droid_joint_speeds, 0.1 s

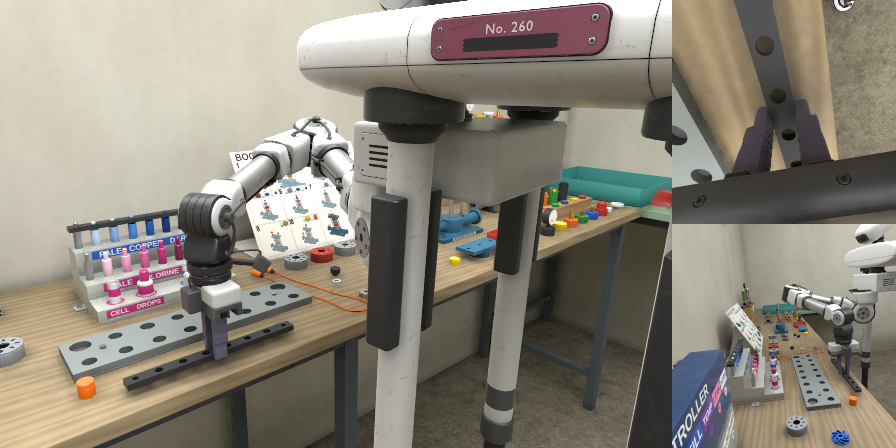R joints 29 106 -89 144 -79 77 31, 445 201 876, 0 0 -100, -99 12 0, 21. Torso joints 588. Base. Camera -190 576 1292, 67 -69 -28, -72 -69 0

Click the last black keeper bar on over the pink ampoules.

[0.31, 0.07, 0.40, -0.33, 0.41, 0.28, -0.58, 1.00, 0.000, 0.000, 0.000, 0.00]
